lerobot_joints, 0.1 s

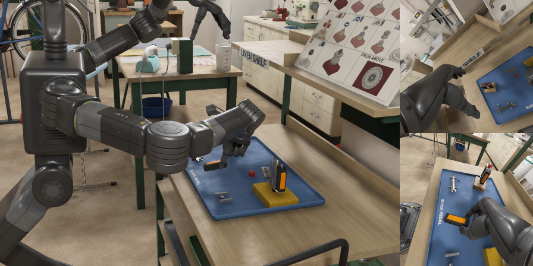R joints 85 51 -83 88 116 -68 -28, 476 -182 77, -30 8 -95, 41 91 -6, 8, tips 15 29 124, 15 61 126, 7 43 66, -10 40 59, -21 39 53. L joints 116 15 -59 80 69 -113 57, 498 47 425, 0 0 -100, -100 0 0, 96, tips 15 12 123, 21 -106 124, 4 -106 125, -13 -107 122, -28 -104 102. Torso joints 264. Base. Camera 82 -1329 638, 25 90 -36, 96 -27 1
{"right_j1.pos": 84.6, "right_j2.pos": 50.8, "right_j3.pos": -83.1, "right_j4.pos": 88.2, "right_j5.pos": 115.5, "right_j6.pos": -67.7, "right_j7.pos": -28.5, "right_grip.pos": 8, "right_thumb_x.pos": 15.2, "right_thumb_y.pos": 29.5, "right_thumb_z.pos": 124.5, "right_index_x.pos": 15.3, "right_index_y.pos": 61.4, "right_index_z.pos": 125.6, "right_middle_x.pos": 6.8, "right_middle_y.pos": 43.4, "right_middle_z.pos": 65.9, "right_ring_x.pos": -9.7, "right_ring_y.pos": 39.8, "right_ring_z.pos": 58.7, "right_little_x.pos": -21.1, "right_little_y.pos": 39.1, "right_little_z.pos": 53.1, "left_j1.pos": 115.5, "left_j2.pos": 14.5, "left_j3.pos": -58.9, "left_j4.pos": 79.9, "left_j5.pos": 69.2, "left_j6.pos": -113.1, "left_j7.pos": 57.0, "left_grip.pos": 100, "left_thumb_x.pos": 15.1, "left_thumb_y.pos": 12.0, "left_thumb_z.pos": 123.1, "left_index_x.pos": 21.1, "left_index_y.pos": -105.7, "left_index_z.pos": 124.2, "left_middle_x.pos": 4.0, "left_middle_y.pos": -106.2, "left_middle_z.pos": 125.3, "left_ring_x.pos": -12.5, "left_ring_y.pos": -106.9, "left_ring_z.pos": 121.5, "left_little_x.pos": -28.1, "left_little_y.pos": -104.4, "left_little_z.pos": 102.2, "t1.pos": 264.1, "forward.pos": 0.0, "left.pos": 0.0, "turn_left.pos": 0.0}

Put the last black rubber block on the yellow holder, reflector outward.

{"right_j1.pos": 93.8, "right_j2.pos": 54.5, "right_j3.pos": -87.6, "right_j4.pos": 100.3, "right_j5.pos": 92.6, "right_j6.pos": -61.9, "right_j7.pos": -5.2, "right_grip.pos": 0, "right_thumb_x.pos": 17.2, "right_thumb_y.pos": 40.5, "right_thumb_z.pos": 121.5, "right_index_x.pos": 17.3, "right_index_y.pos": 51.4, "right_index_z.pos": 122.6, "right_middle_x.pos": 6.8, "right_middle_y.pos": 43.5, "right_middle_z.pos": 63.6, "right_ring_x.pos": -9.7, "right_ring_y.pos": 40.9, "right_ring_z.pos": 57.1, "right_little_x.pos": -21.0, "right_little_y.pos": 40.1, "right_little_z.pos": 51.5, "left_j1.pos": 115.5, "left_j2.pos": 14.6, "left_j3.pos": -58.9, "left_j4.pos": 79.8, "left_j5.pos": 69.2, "left_j6.pos": -113.0, "left_j7.pos": 56.9, "left_grip.pos": 100, "left_thumb_x.pos": 15.1, "left_thumb_y.pos": 12.0, "left_thumb_z.pos": 123.1, "left_index_x.pos": 21.1, "left_index_y.pos": -105.7, "left_index_z.pos": 124.2, "left_middle_x.pos": 4.0, "left_middle_y.pos": -106.2, "left_middle_z.pos": 125.3, "left_ring_x.pos": -12.5, "left_ring_y.pos": -106.9, "left_ring_z.pos": 121.5, "left_little_x.pos": -28.1, "left_little_y.pos": -104.4, "left_little_z.pos": 102.2, "t1.pos": 264.1, "forward.pos": 0.0, "left.pos": 0.0, "turn_left.pos": 0.0}
